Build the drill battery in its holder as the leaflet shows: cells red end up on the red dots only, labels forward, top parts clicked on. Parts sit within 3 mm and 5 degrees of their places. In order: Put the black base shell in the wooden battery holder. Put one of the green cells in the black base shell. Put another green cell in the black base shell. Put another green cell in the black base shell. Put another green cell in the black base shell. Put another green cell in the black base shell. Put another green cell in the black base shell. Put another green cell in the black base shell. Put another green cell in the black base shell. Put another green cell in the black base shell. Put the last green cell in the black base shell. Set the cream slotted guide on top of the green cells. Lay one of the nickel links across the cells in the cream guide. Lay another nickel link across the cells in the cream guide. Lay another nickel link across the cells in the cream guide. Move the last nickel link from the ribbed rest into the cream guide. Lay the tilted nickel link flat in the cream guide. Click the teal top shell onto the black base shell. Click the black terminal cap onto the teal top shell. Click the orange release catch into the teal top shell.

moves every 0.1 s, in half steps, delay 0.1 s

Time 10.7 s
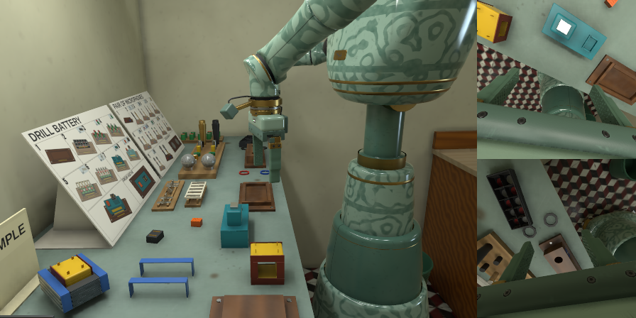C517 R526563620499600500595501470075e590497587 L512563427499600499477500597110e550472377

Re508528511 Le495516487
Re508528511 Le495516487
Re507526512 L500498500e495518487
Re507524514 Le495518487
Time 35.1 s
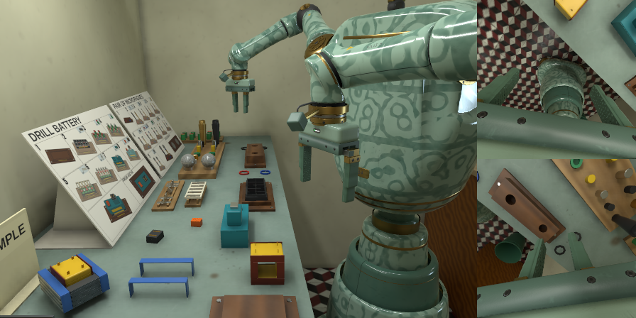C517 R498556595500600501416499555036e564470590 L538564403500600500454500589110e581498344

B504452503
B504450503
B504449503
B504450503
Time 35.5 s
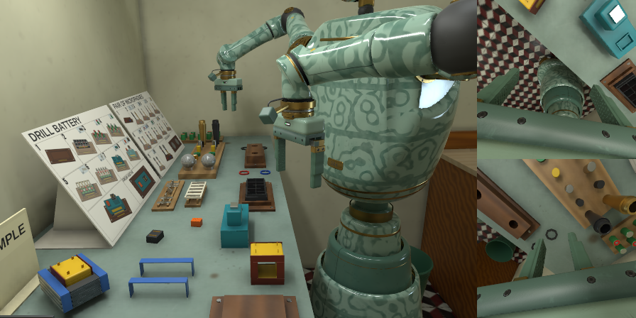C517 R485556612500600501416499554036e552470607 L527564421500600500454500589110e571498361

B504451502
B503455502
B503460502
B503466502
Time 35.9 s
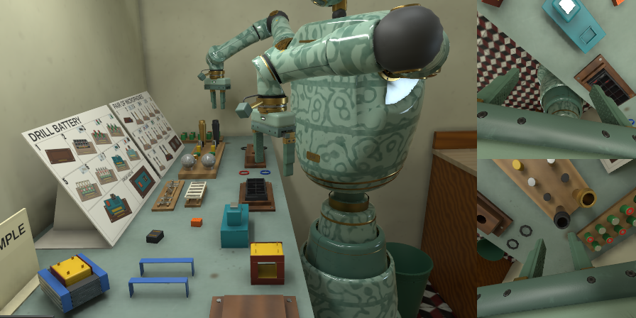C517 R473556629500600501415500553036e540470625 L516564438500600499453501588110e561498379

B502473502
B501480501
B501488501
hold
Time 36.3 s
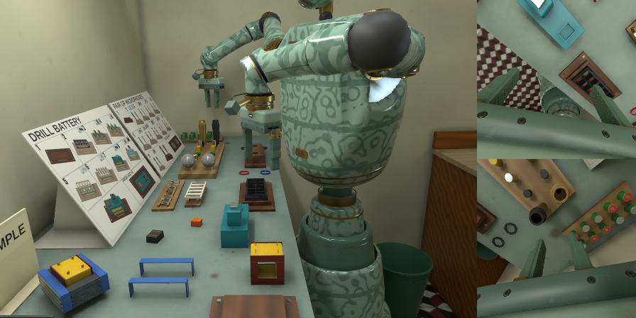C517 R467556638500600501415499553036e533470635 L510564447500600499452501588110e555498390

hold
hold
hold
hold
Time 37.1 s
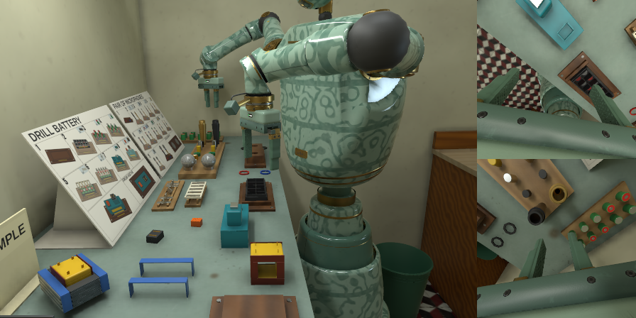C517 R467556638500600501415499553036e532470636 L510564447500600500452500588110e554498391

Re519546520
Re519554520
Re520556518
Re515558516
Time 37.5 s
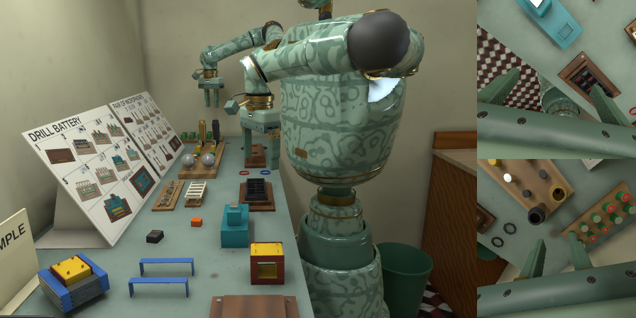C517 R467556638499600500415499553036e537482641 L510564447500600500452500588110e554498391

Re511558514
Re508556511
Re507556508
Re504558506
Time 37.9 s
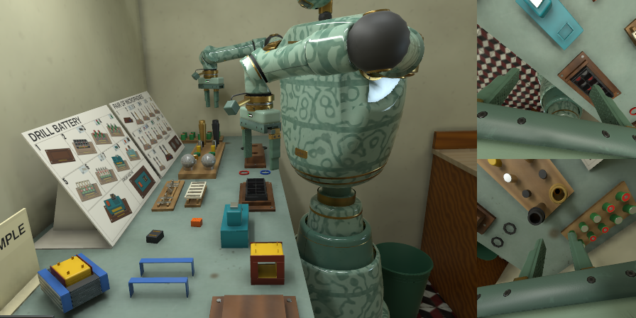C517 R467556638499600500415499553036e538491643 L510564447500600500452500588110e554498390

R500498500e500554504
Re499532502
hold
hold
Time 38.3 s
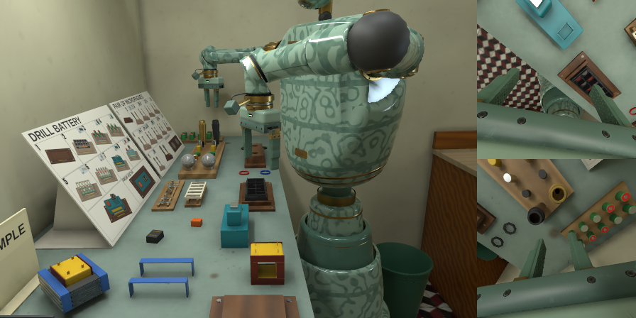C517 R467556638500600500415499553036e539502644 L510564447500600500452500588110e554498390

hold
hold
R502514514 L498500481
R504530529 L495500460
R506544543 L491500440
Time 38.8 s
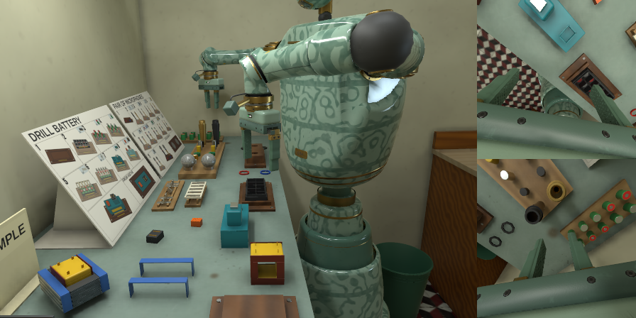C517 R467559641500600500415500553036e539503644 L510564443500600500452500588110e557499389

R507554554e507536499 L488498428
R507560561500502500500e505540498 L487498421
R507564561e499538497 L487500421
R507562552 L490502433
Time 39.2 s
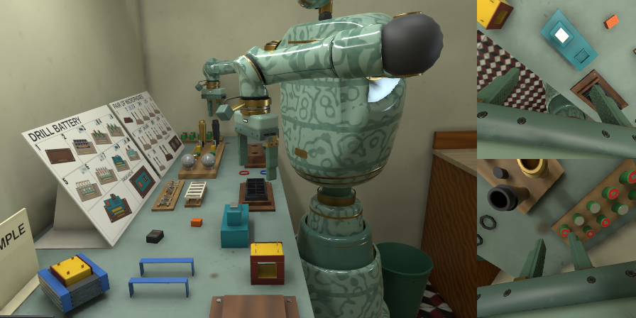C517 R468571652500600500415500553036e540509643 L507563428500600500452500588110e564500386

R504554537 L493500450
R502542523 L497498474
R501530512
R500518504 L501500498
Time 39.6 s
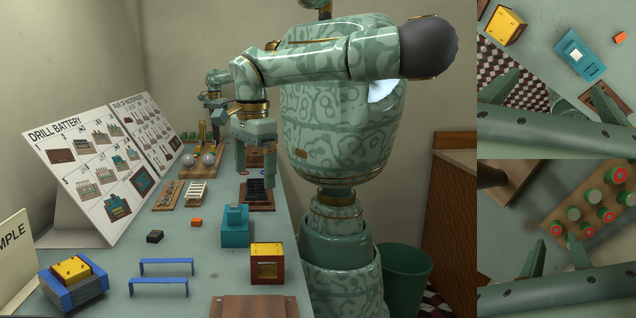C517 R469582659500600500415500553036e538515643 L506564419500600500452500588110e569501384

R502512501
L500500500
hold
hold
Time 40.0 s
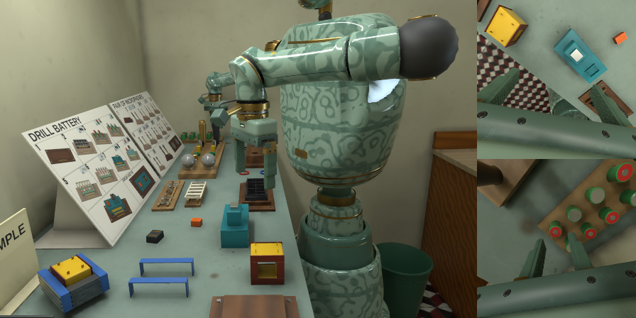C517 R469584659500600500415500553036e538516643 L506564419500600500452500588110e569501384

hold
R499518497
R498536495e493520497
R497538496e495522496
R499532497e495514497
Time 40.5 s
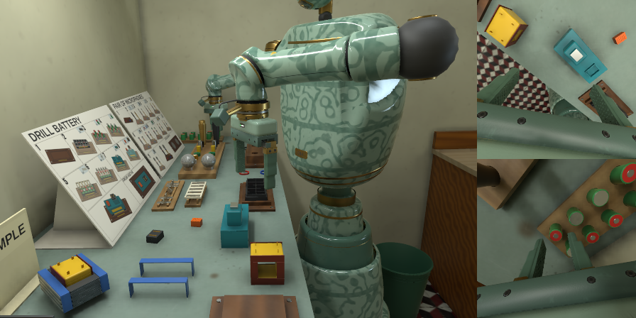C517 R469588659500600500415500553036e537518643 L506564419500600500452500588110e569501384

R501522498e496508498
R502514501e498506499
Re498508499
R500500500
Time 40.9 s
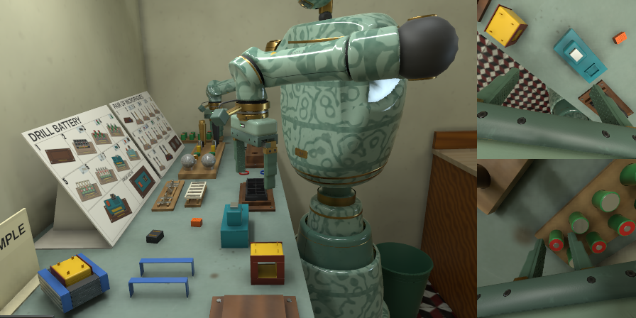C517 R469594658500600500415500553036e537520642 L506564419500600500452500588110e569501384

hold
hold
R500500500500500500464
hold
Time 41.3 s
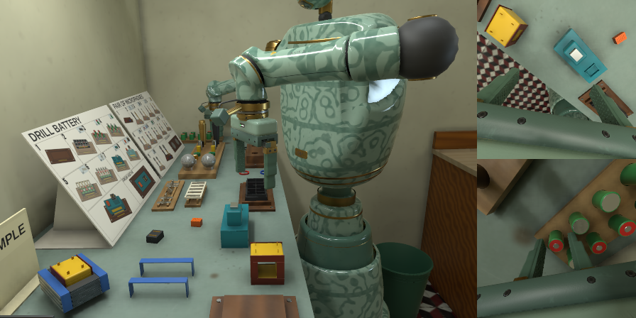C517 R469594658500600500415500553036e537521642 L506564419500600500452500588110e569501384

hold
hold
R500494500
R500478500
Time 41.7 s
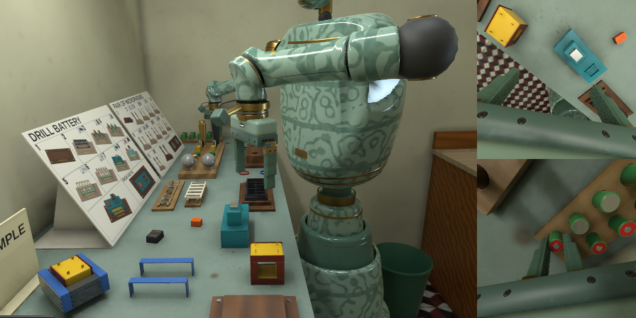C517 R468594658500600500415500553021e537521642 L506564419500600500452500588110e569501384

R500458500
R503434499498498499500
R501416498498496499500e509466504
R499404497500494500500e507468503
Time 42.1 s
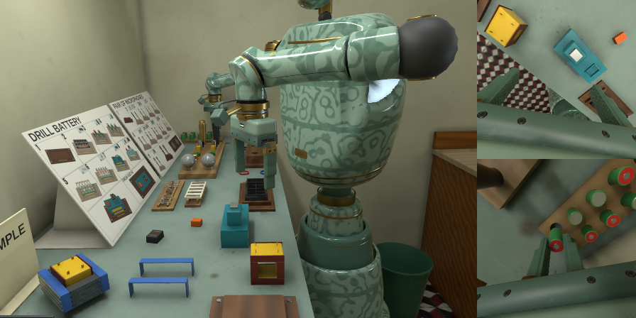C517 R469583658500600500415500553021e538516643 L506564419500600499452500588110e569501384

R500398491500492500500e505460504
R497404470498492499500e503456504
R492416447498492499500e496456503
R488444422501492498500e493468501
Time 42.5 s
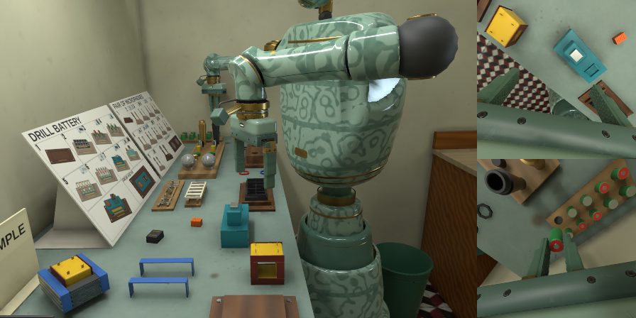C517 R468562654499600500412499548021e540508644 L506564419500600499452500588110e569501384

R486472403501492498500e488478501
R486490394498492499500e478484500
R487498392497494501500e471486500
R485500391497494501500e462490500
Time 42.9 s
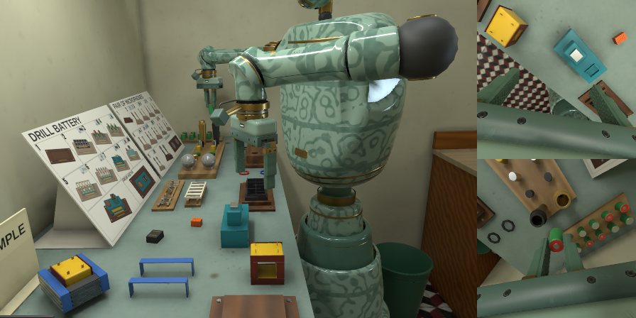C517 R465556630500600501409499542021e536501644 L506564419500600499452500588110e569501384

R485500391498494499500e452492499
R484500393498494499500e442492497
R484500393498494499500e435496493
R485500391498494499500e429500491
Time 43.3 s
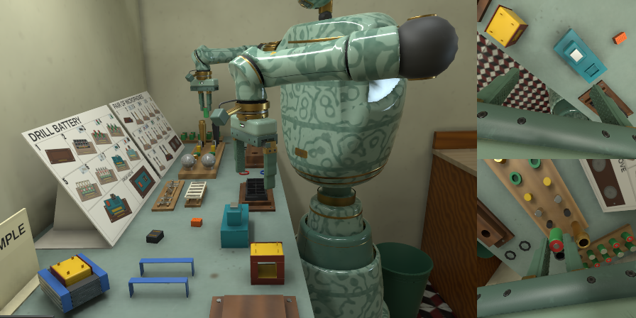C517 R462556609500600500408500539021e527500643 L506564419500600499452500588110e569501384

R487500392497494501500e422502483
R487498392497492501500e417508479
R486498394500492500500
R486500394500494500500
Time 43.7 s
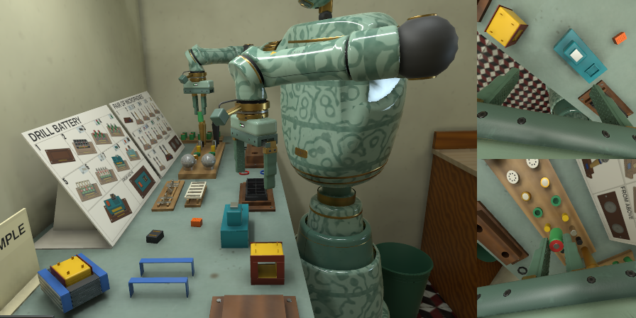C517 R458556585500600500406500534021e510500640 L506564419500600499452500588110e569501384

R489500393497494501500
R495498394497494501500
R504498393498494499500
R511498392500494500500
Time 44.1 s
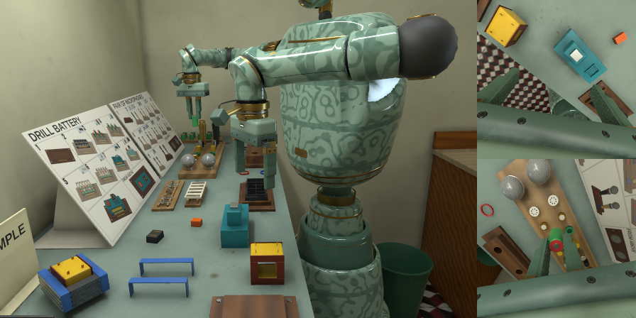C517 R456556562500600500404500529021e489503629 L506564419500600499452500588110e569501384

R519500394499494502500
R526500397497492501500
R534498399498492499500
R542498402498494499500
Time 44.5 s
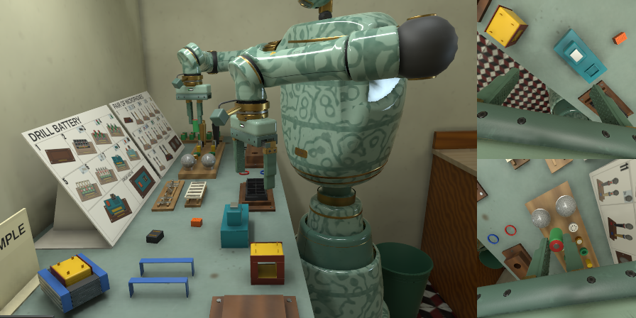C517 R461556539500600500403500524021e471507612 L506564419500600499452500588110e569501384

R549498406498494499500
R558498410498494499500
R565498414500494500500
R566498416499494502500
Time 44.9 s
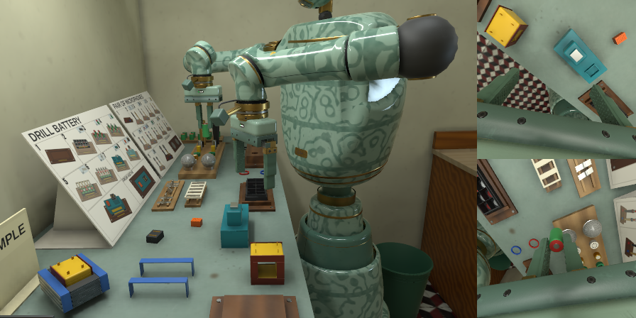C517 R474556515500600500402500519021e458506585 L506564419500600499452500588110e569501384

R568498417498494499500
R568498417498494499500
R570500418498492499500
R570498418498492499500e507500391
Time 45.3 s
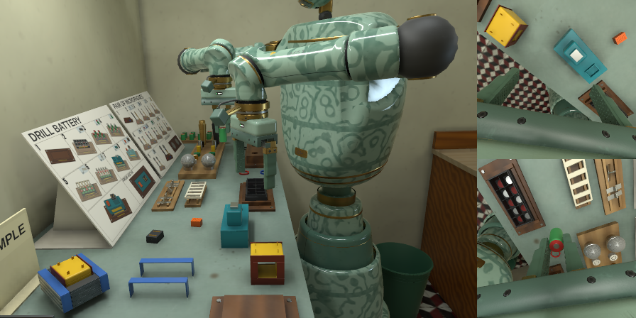C517 R487556499499600501401499515021e456504567 L506564419500600499452500588110e569501384

R568498417498494499500
R568498417498494499500
R567502419498494499500
R562522425498492499500e535522412
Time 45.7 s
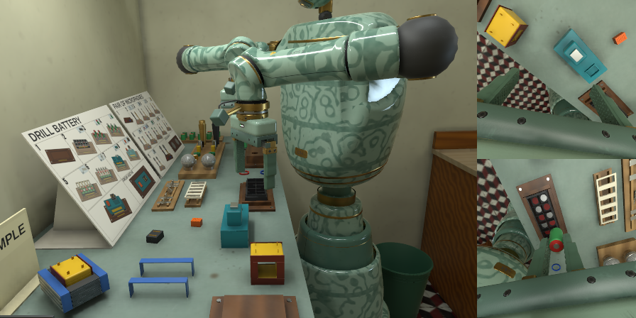C517 R503556481500600501401500510021e459503542 L506564419500600499452500588110e569501384

R552546436498492499500e533546429
R531570462496494498500e524564463
R510582487496494498500e512570494
R502570501e506560507
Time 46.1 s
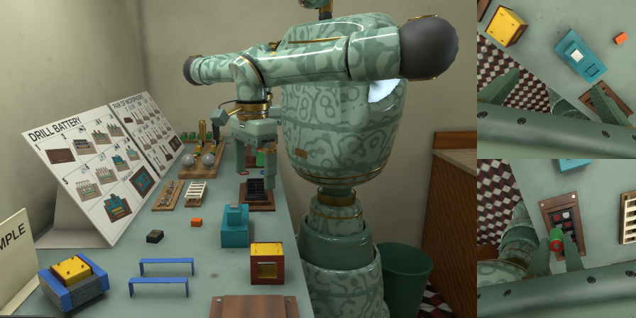C517 R512568469500600500400500505021e467511526 L506564419500600500452500588110e569501384

R499552502499498502500e506546507
R497532501
R500518500
hold
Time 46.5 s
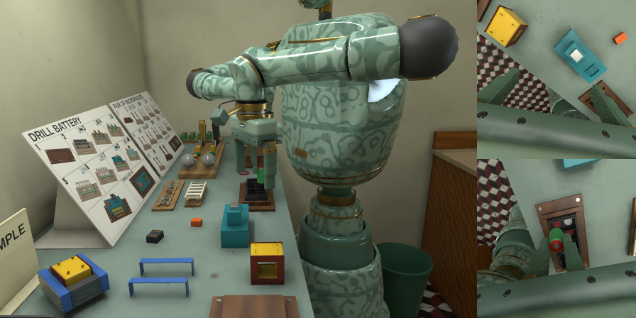C517 R512578469499600500400499503021e468521527 L506564419500600500452500588110e569501384

hold
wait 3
R501498503
hold
hold
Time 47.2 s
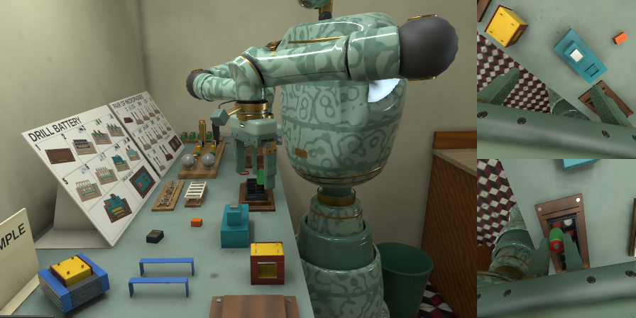C517 R512578470500600500400500503021e468522527 L506564419500600500452500588110e569501384

hold
R498514504
R498530504501498498500
R499530502
R499522502
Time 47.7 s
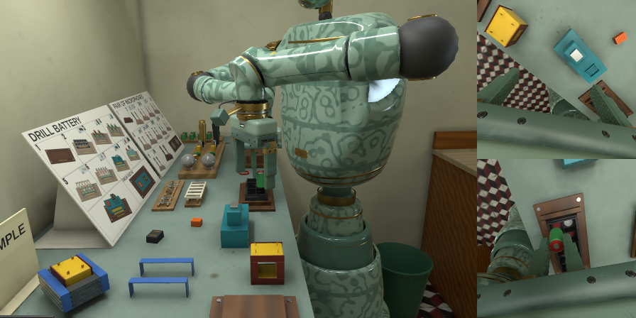C517 R512582470500600500400500502021e468524528 L506564419500600500452500588110e569501384

R499518502
R502520501
R502522501
R500522500
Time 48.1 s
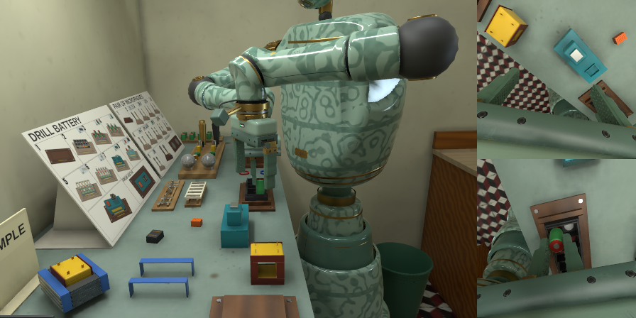C517 R511587470500600500400500502021e469528529 L506564419500600500452500588110e569501384

R500516500
R502510501
R500504500
hold
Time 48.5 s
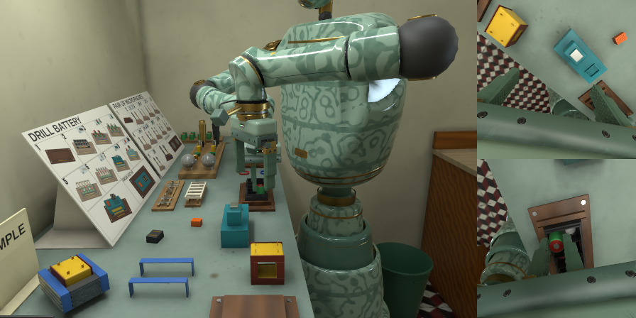C517 R511591470500600500400500502021e470531529 L506564419500600500452500588110e569501384

hold
hold
R502500501500500500510
R502500501500500500509
hold
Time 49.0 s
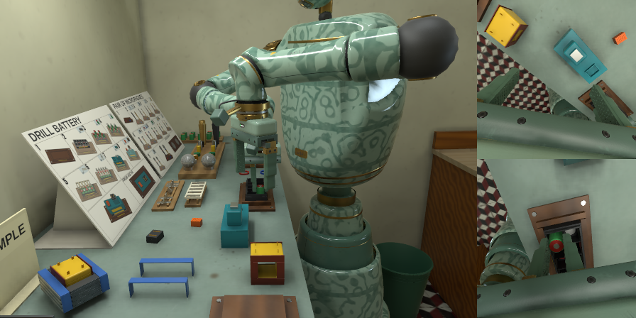C517 R511591470500600500400500502021e470531529 L506564419500600500452500588110e569501384

hold
R499484502
R500460500500502500500
R492446512500504500500
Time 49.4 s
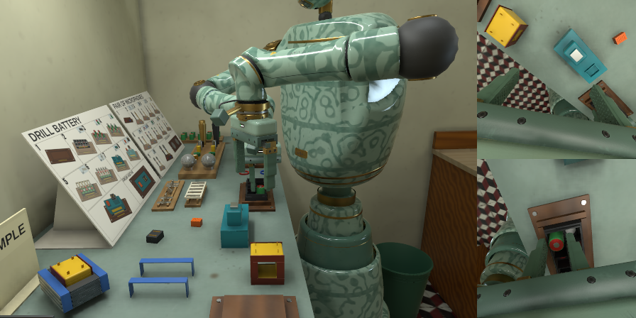C517 R511590470500600500400500502030e470530529 L506564419500600500452500588110e569501384

R474440532500506500500e469460532
R454450556500508500505e462468562
R441470574500508500500e460476585
R434484584500508500500e464484600
